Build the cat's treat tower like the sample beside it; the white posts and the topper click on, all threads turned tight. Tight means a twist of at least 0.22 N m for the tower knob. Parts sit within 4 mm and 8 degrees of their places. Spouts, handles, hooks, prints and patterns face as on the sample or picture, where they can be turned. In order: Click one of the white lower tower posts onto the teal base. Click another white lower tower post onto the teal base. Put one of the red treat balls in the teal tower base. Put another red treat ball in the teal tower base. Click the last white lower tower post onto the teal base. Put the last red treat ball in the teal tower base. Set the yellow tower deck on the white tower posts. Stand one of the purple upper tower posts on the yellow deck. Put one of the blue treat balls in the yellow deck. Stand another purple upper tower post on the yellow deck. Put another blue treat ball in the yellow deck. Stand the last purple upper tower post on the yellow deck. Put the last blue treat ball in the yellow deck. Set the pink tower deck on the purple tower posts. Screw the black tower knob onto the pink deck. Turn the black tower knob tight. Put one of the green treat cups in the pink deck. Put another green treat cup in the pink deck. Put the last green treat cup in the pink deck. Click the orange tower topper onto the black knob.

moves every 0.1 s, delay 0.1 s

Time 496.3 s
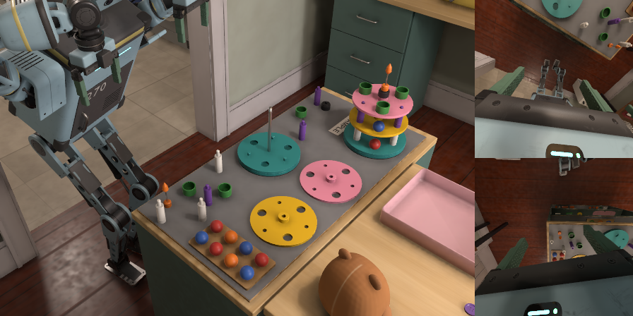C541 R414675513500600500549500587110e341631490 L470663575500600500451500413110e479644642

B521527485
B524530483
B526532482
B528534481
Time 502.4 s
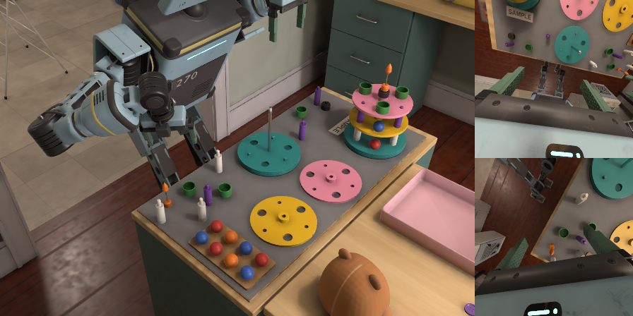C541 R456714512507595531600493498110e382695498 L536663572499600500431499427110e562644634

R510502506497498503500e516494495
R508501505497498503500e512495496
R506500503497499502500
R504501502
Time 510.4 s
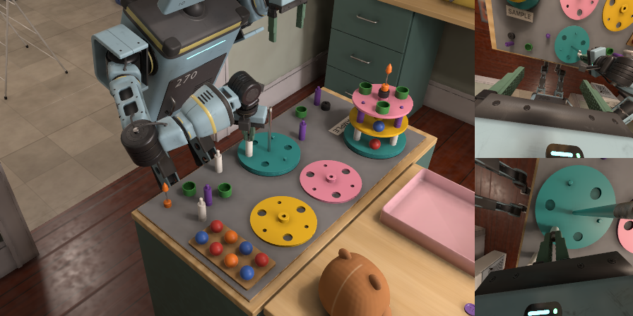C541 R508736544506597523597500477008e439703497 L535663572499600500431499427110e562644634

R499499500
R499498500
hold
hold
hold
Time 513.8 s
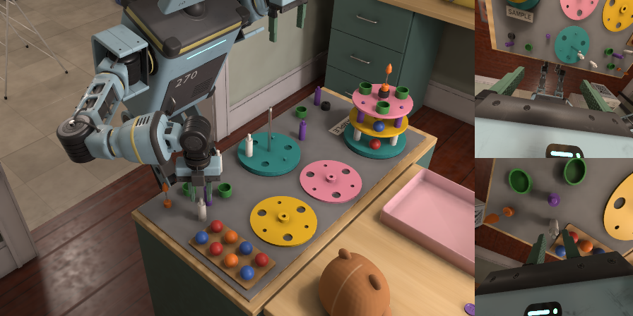C541 R475739480500600500600500503032e400696493 L536663572499600500431499427110e562644635

R500506500
R500503500
hold
hold
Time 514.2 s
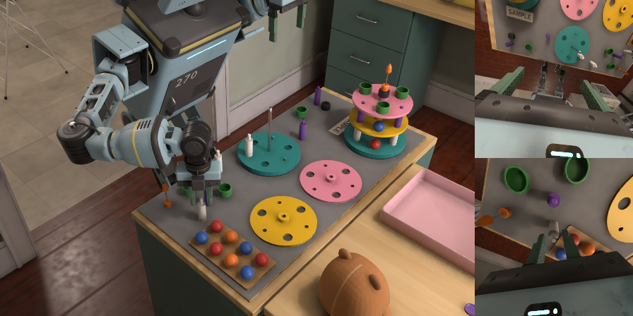C541 R475741480500600500600500503032e400697493 L536663572499600500431499427110e562644635

R500500500499500500468
hold
hold
hold
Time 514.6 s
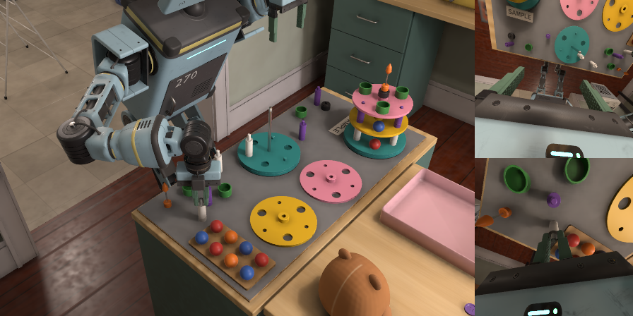C541 R475741480500600500600500503009e400697493 L536663572499600500431499427110e562644635

hold
hold
R504494502
R510483504
R521477508e523489496
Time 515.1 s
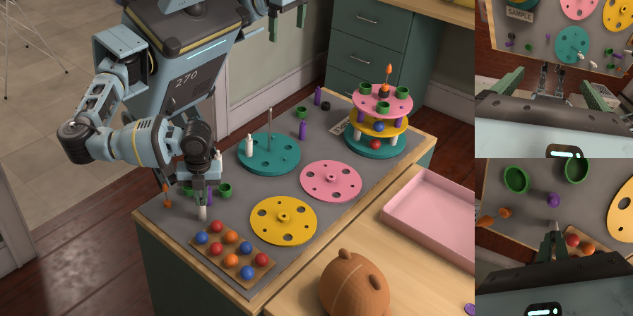C541 R475741480500600500600500503008e400697493 L536663572499600500431499427110e562644635

R535478515
R544481520
R547485523
R545489525
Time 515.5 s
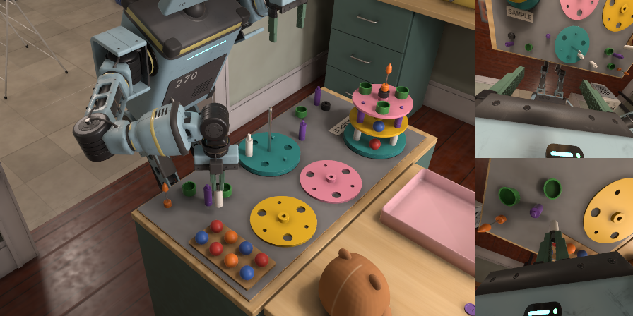C541 R489731486500600500600500503008e414693492 L536663572499600500431500427110e562644634

R544490528e543486506
R542492531e541484508
R541493534e540489510
R538497537e540496512
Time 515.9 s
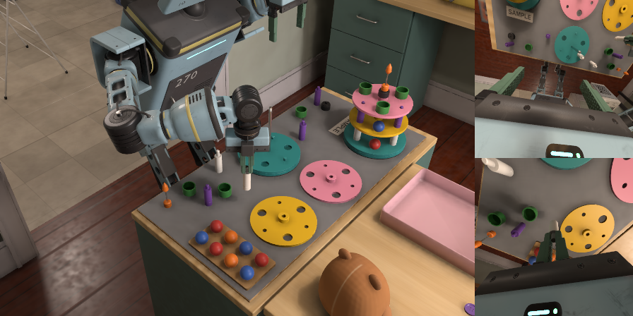C541 R508727498500600499600501503008e433688494 L535663572500600500431499427110e562644635

R535496539e538496514
R532498541
R530500544
R527503545
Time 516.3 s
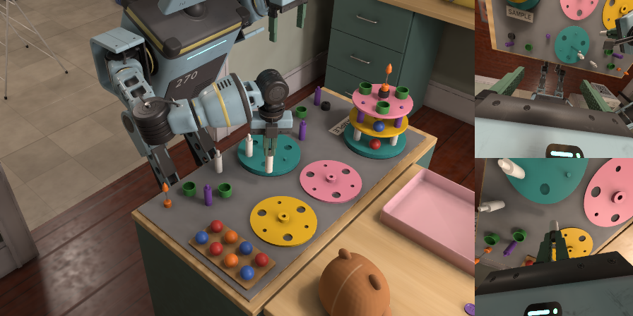C541 R523725515499600499600501503008e449686500 L536663572499600500431499427110e562644634

R524507545
R519511538
R513515527
R507513515
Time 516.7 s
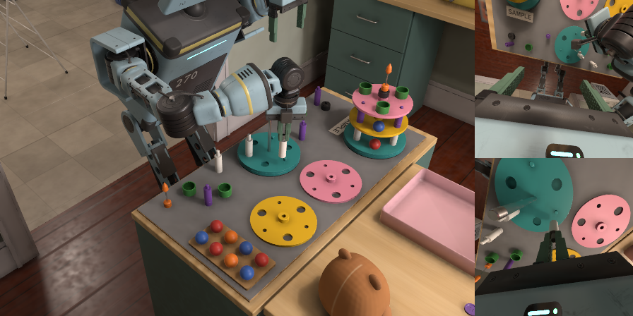C541 R534728533499600499600501503008e462687508 L536663572499600500431499427110e562644634

R503507505
hold
hold
hold
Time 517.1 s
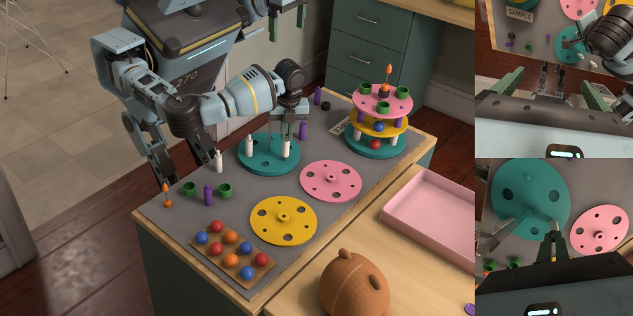C541 R535732537500600499600500503008e465689509 L536663572499600500431499427110e562644634

R499503500
R499506500
R500509499
R500510499
R500511500
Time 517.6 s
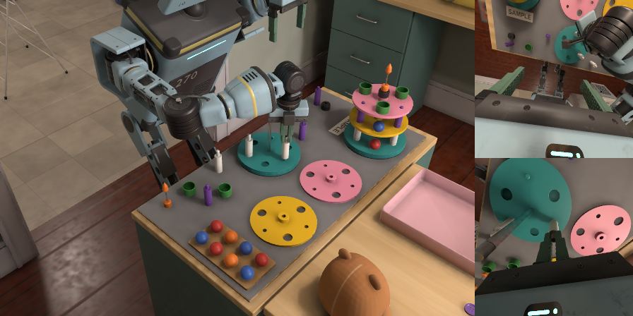C541 R535734537500600499600500503008e464690509 L536663572499600500431499427110e562644634

R500511500
R500511500
R500514500
R500515500
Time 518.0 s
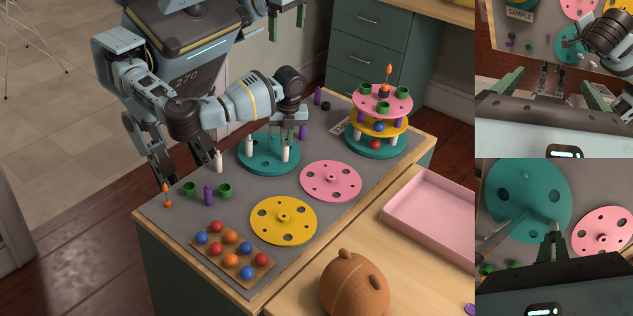C541 R535737537500600499600500503008e464692509 L535663572500600500431499427110e562644634

hold
hold
hold
R499510500
R499506500
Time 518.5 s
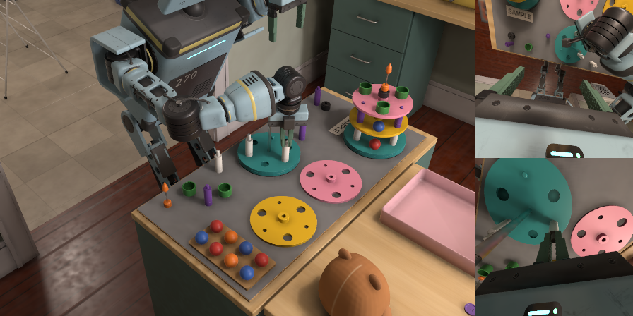C541 R535737537500600499600500503008e464692509 L535663572499600500431499427110e562644634

R500502500
R500499500
R500498500
hold
hold
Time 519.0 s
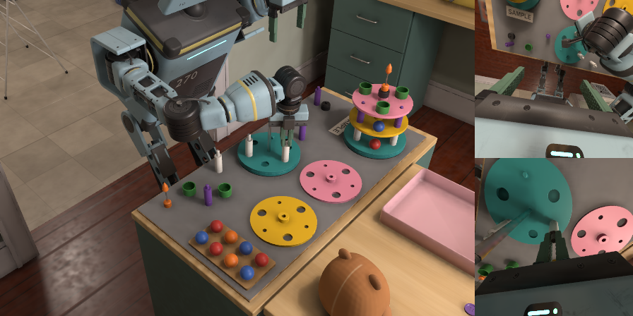C541 R535737537500600499600500503008e464692509 L536663572499600500431499427110e562644634

R500498500499500500524
hold
hold
hold
hold
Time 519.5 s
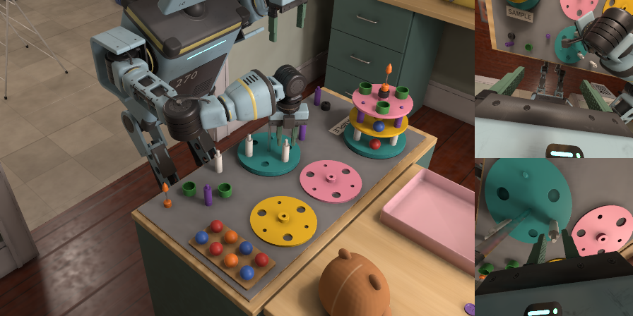C541 R535736537500600499600500503032e464691509 L536663572499600500431499427110e562644634

hold
R499494498500499500500
R497484492499499500500
R494480479498498500513
R490483463497497500500
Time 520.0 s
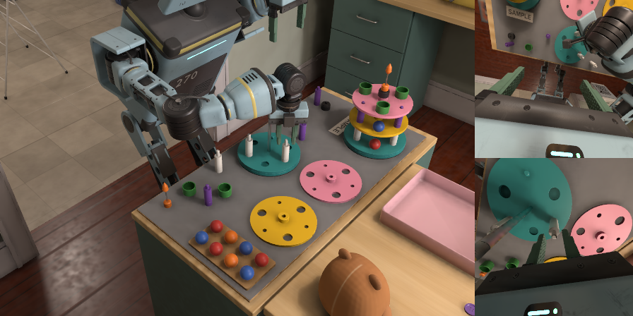C541 R535733535500600498600500504032e464690509 L536663572499600500431499427110e562644634

R487488452496496500500
R486493448495496499500
R487497448495496499500
R487499448495496500500
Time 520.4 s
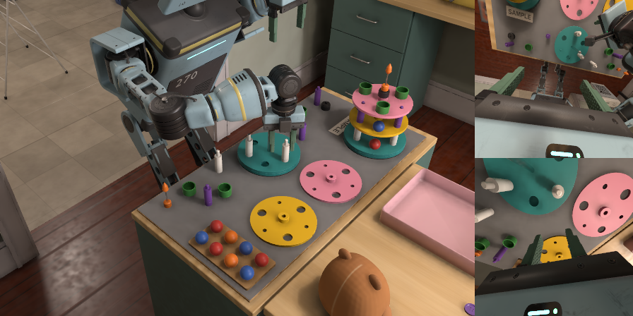C541 R530728517501600492600500509045e456686503 L536663572499600500431499427110e562644634

R487501447495497500500
R486503447495497500500
R486505448495496499500
R487506448495496499500
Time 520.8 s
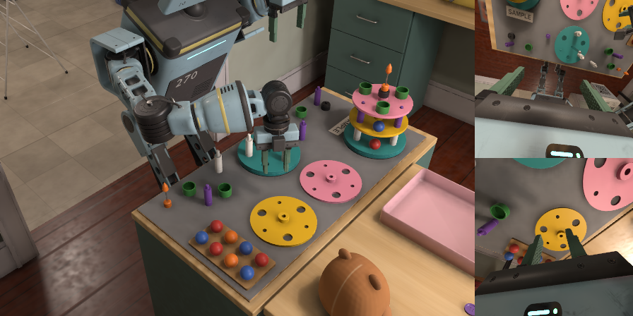C541 R524728494502599486599500514045e447686499 L536663572499600500431499427110e562644634

R488507448495496499500
R488509448495496499500
R488512449496496499500
R489514450496496499500
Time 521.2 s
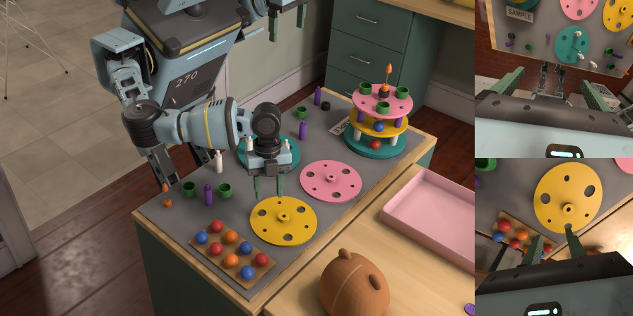C541 R519731471504598479598500521045e441687497 L536663572499600500431499427110e562644635

R490516451495496499500
R492520454495497499500
R494523462495497499500
R498523474496497499500
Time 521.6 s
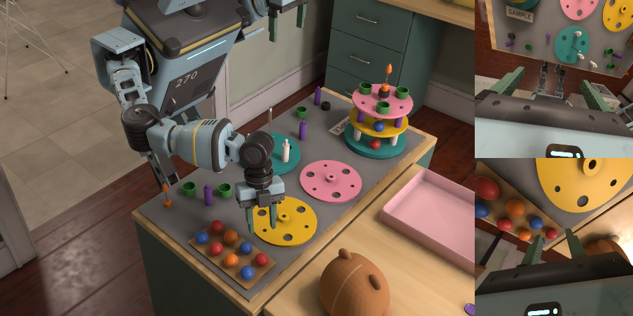C541 R515738450507596474597500526045e441690496 L536663572499600500431499427110e562644634

R500517485
R500508495
hold
hold
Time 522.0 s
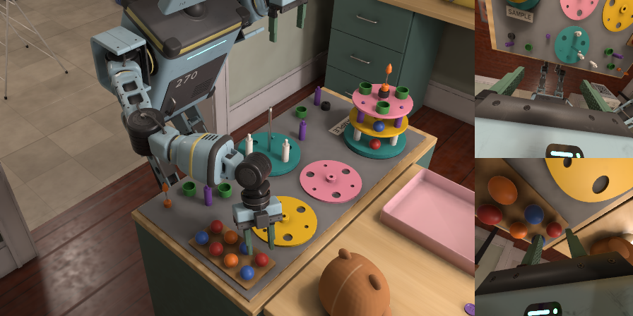C541 R514745443508595471596500528045e442693497 L536663572499600500431499427110e562644634

hold
R501507498
R502513496
R502516496
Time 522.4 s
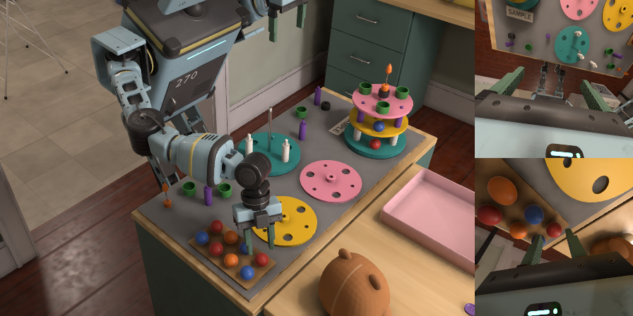C541 R514746442509595470596500528045e442694497 L536663572499600500431499427110e562644634

R502514496
R501511496
R500507498
R500504499
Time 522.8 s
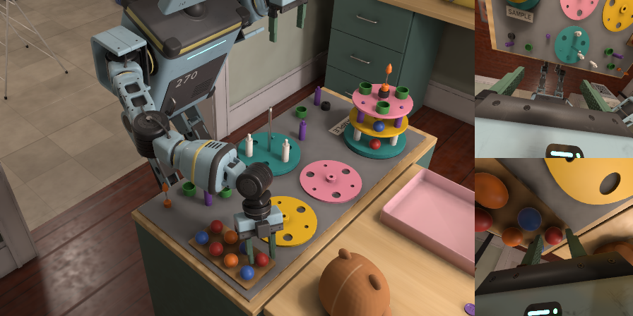C541 R515752440508595471596500528045e445697498 L536663572499600500431499427110e562644634

hold
hold
R501500500500500500487
hold
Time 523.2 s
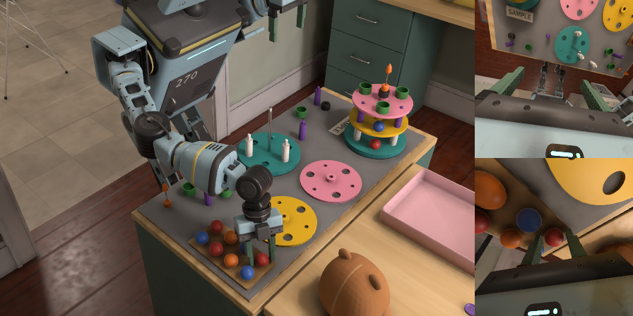C541 R515753440509595471596500528045e445697498 L536663572499600500431499427110e562644634

hold
hold
R500497501
R501486504502500501500
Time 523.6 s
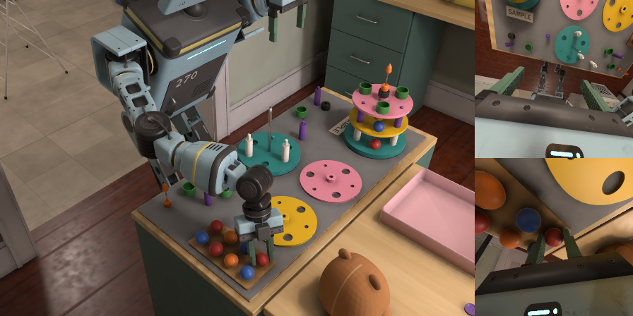C541 R515753440509595471596500528035e446697498 L536663572499600500431499427110e562644634

R503475509505500501500
R509471523508500502500
R515474538511500504500
R519480548513499504500
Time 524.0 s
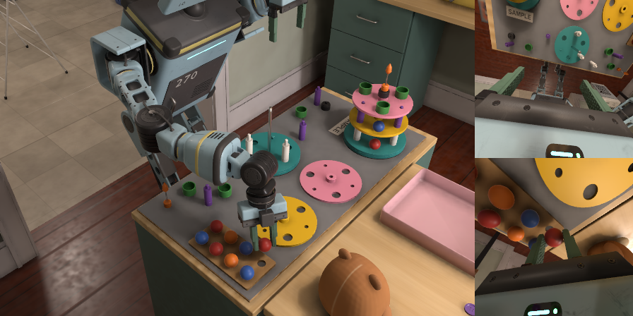C541 R517743447506598479596500528035e448693499 L535663572499600500431499427110e562644634

R518486552514500504500
R515491553514500504500
R513494555513500504500
R510497556513500504500
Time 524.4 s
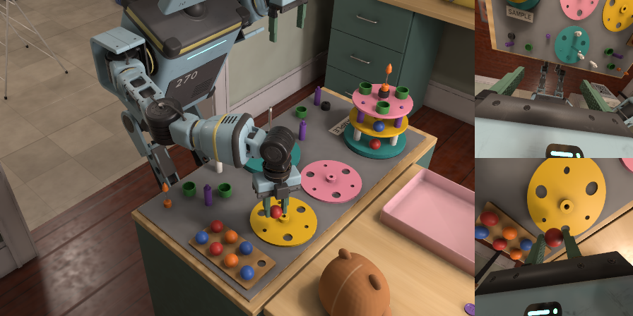C541 R525737470500600499596500529035e454689502 L536663572499600500431499427110e562644634

R507499556514500504500
R503500556514500504500
R500502557514500504500
R497504557514500504500
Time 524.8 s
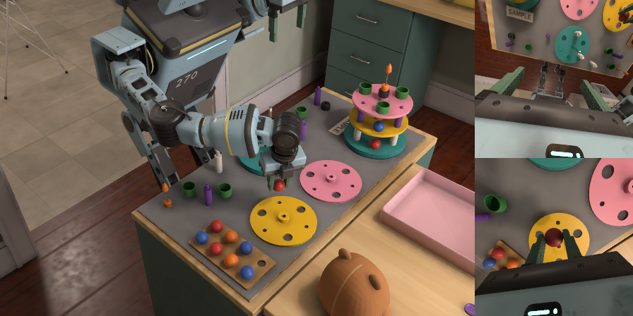C541 R527737494494598518596500529035e456692503 L536663572499600500431499427110e562644634

R494505556514500504500
R490507555514500504500
R488510554514500504500e491517497
R487516550513500504500
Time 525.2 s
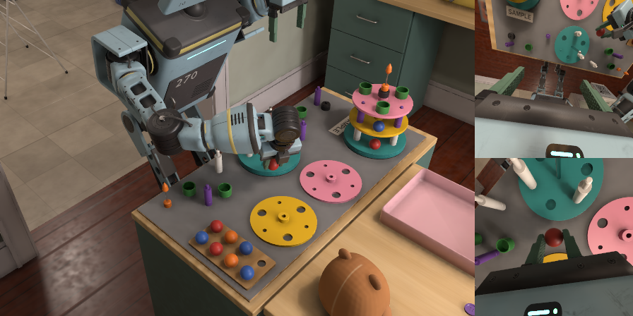C541 R524739518488592537596500529035e454698503 L536663572499600500431499427110e562644634

R488521543512500503500
R492524527509501502500
R497523511
R499515502502500501500
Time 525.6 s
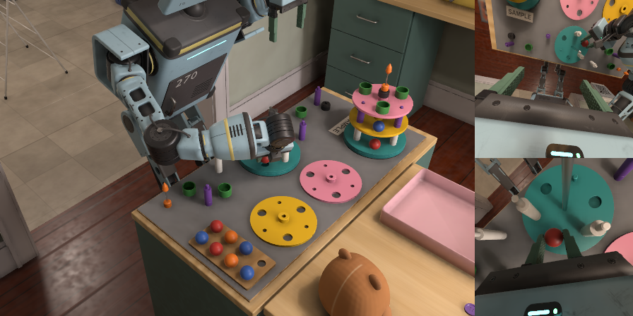C541 R519748533485585550596500529035e451707502 L536663572499600500431499427110e562644634

hold
hold
hold
R500501500500500499510
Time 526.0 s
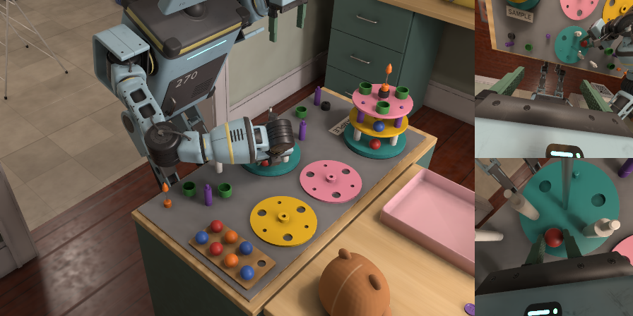C541 R519750534484585551596501529035e451709503 L536663572499600500431499427110e562644634

hold
hold
hold
R501497499
R502489492499501500500
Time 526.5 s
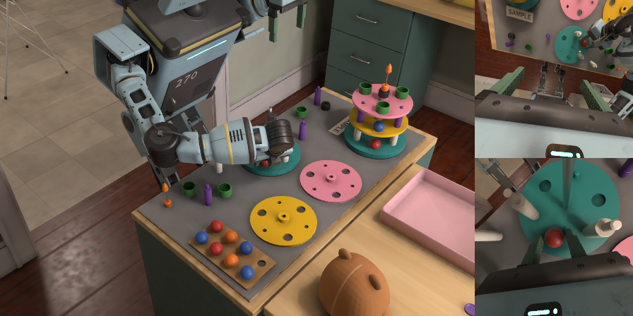C541 R519750534485585551596500529045e451709503 L536663572499600500431499427110e562644634

R501480483497501500500
R494477471494503499500
R486480461491504497500
R479485455489505497500
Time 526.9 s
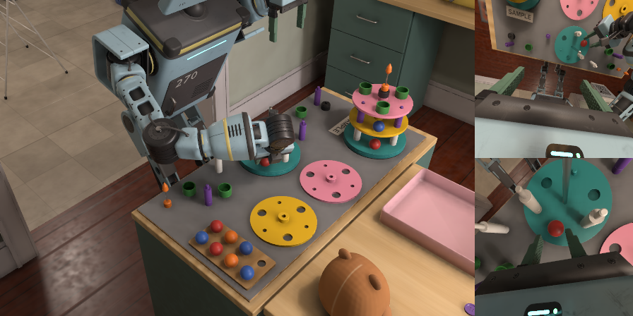C541 R519743527487587547596500527045e450704501 L536663572499600500431499427110e562644634

R476489454489505498500
R474492454489505498500
R473494454489505498500
R473497454489505498500
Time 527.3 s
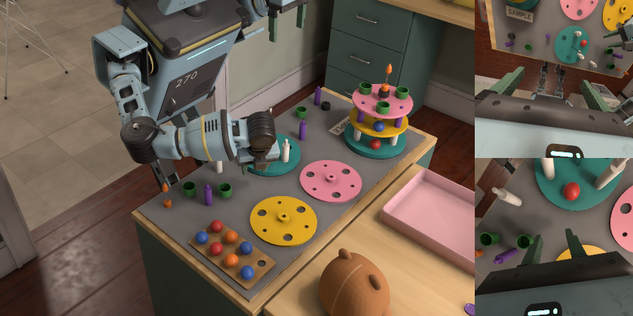C541 R509738507493594533598500519045e437699495 L536663572499600500431499427110e562644634

R472499454489505498500
R472501455489506499500
R472503455489506499500
R472508456489505499500e473495497
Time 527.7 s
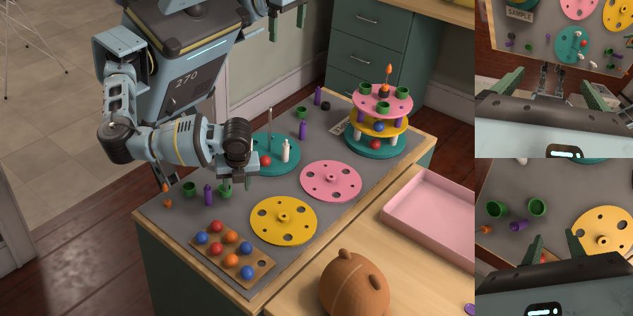C541 R497738487498598518599500511045e424697492 L536663572499600500431499427110e562644634

R473512460489505500500
R480515470491504500500
R488516482493503500500
R495512492
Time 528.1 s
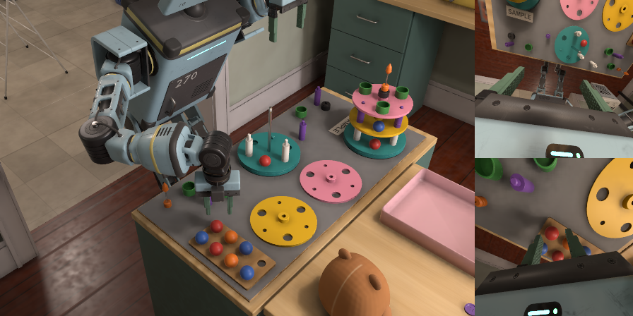C541 R487742471500600503600500504045e413696492 L535663572499600500431499427110e562644634

hold
hold
hold
R500506500
R500513500
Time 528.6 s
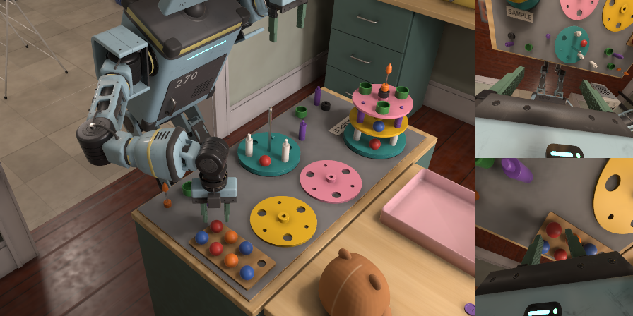C541 R485745468500600500600500503045e412697492 L536663572499600500431499427110e562644634

R500516500
R500515500
R500512500
R500508500
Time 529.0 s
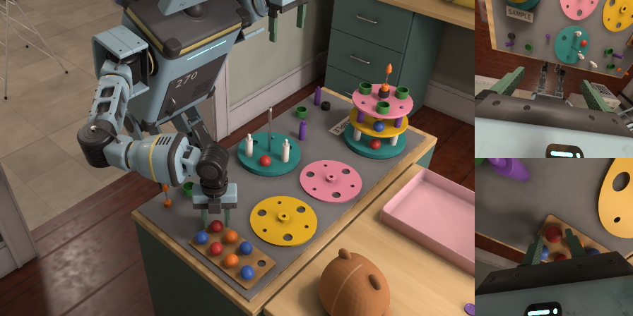C541 R485751468500600500600500503045e412699492 L536663572499600500431499427110e562644634

R500504500
hold
hold
R500499500500500500488
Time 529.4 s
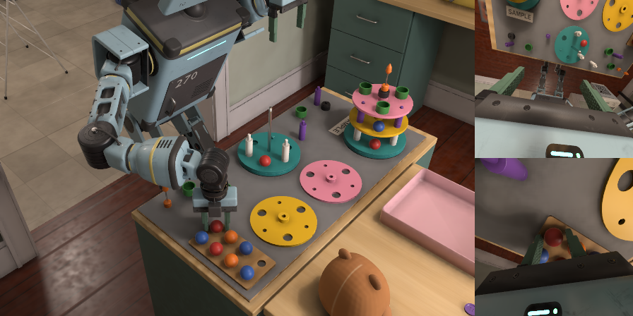C541 R485753468500600500600500503045e412700492 L536663572499600500431499427110e562644634

hold
R500500500
hold
R501493502
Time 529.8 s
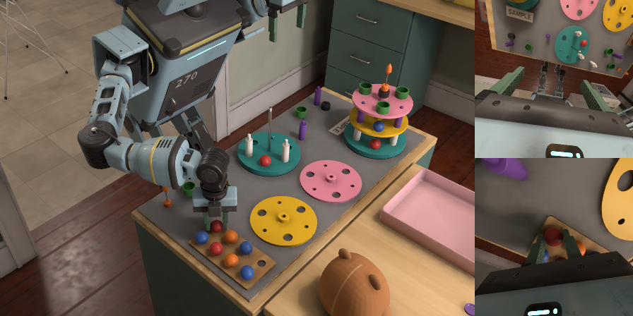C541 R485753468500600500600500503035e412700492 L536663572499600500431499427110e562644634

R502480506499499500500
R504470515498498500500
R508466528497497500500
R511467537496497500500
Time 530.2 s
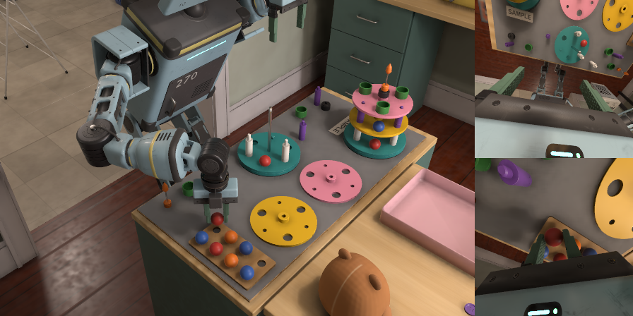C541 R486746472500600499600500504035e412698492 L536663572499600500431499427110e562644634

R513470542496497500500
R513473544496497500500
R513475545497497500500
R514478546497496500500e518482501
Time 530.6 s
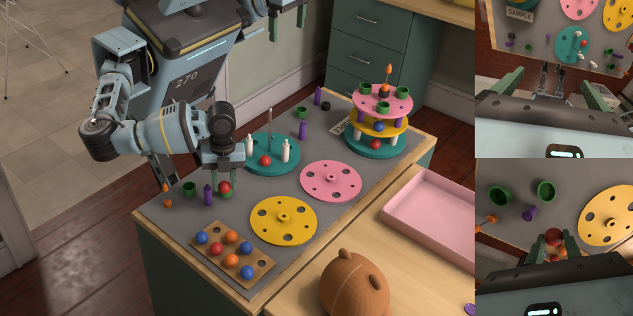C541 R491733489500600492600500509035e415693492 L536663572499600500431499427110e562644634

R515480547496496499500e520474502
R515482548496497499500e523471504
R514485549497497500500e528476506
R515486549497497500500e531472509
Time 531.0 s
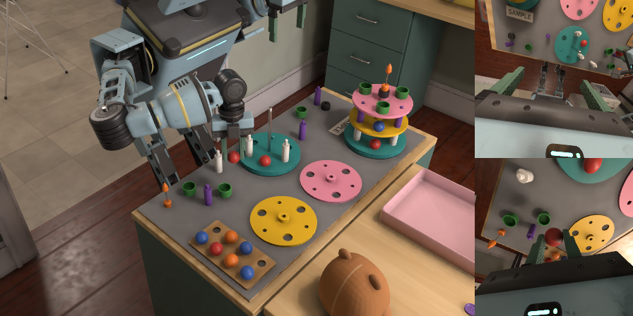C541 R497724509502599486599500514035e424684493 L536663572499600500431499427110e562644634

R515490550497497499500e533475511
R515494550497496499500e536482514
R515499550497496499500
R515507549496497499500
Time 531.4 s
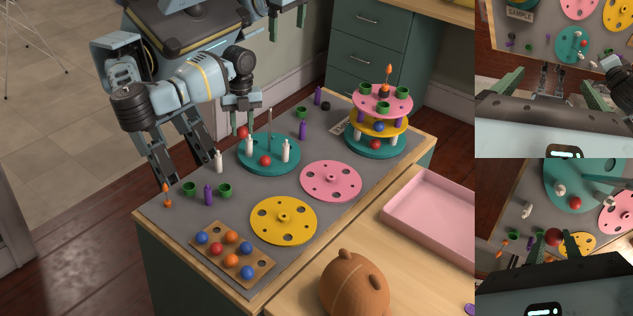C541 R503719531503598481598500519035e438674497 L536663572499600500431499427110e562644634

R515515548496497499500
R513525543497496499500
R511535536497496499500
R508542526497497499500
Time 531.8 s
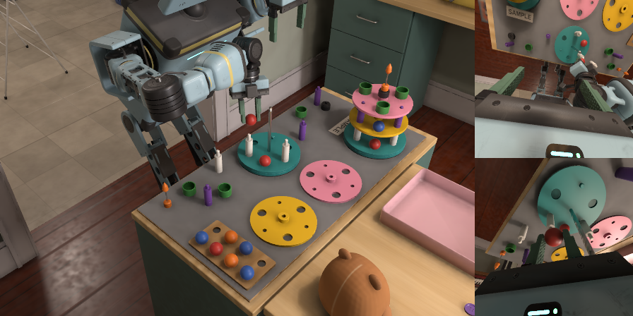C541 R509726551506597475597501524035e456674505 L536663572499600500431499427110e562644634

R505547516496497499500
R503545508497497499500
R501536503
R500523500
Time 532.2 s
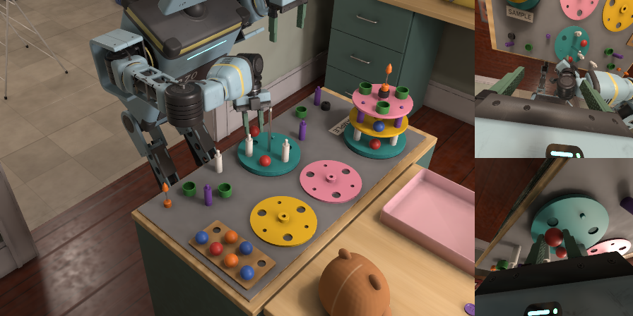C541 R512745559508595470596501528035e466683511 L536663572499600500431499427110e562644634

R500510500
hold
R500500500500500500497
hold
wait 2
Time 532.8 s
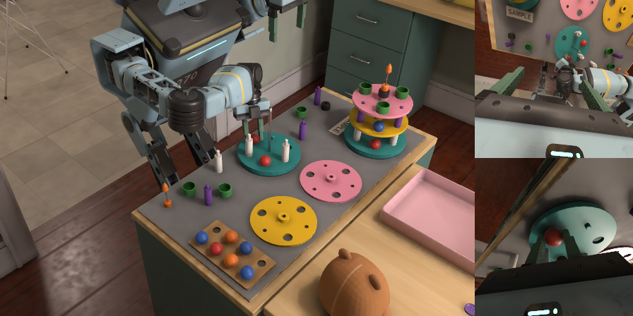C541 R512750559508595470596501528035e466687511 L536663572499600500431499427110e562644634

hold
R500500501500499500510
hold
R500500500500500500500
hold
R499492502500502500500
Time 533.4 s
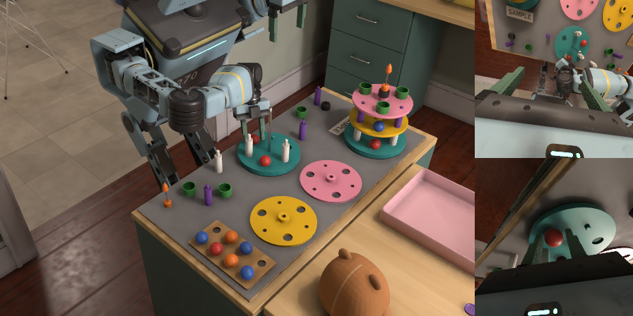C541 R512750559508595470596501529045e466687511 L536663572499600500431499427110e562644634

R497478506501504500500e501485502
R495465505501508500500
R492457498502514500500
R489457485503518501500e482465492
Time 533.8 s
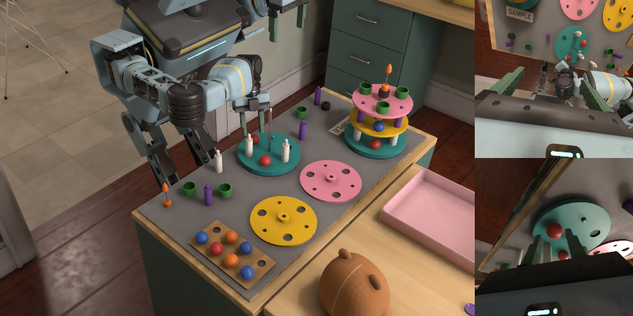C541 R511742561507595471597500523045e467681511 L536663572499600500431499427110e562644634

R488463472504519501500e471467487
R487471463504519500500e465481482
R487479457503519500500e463492480
R488484454503519500500 L496501497500503499460
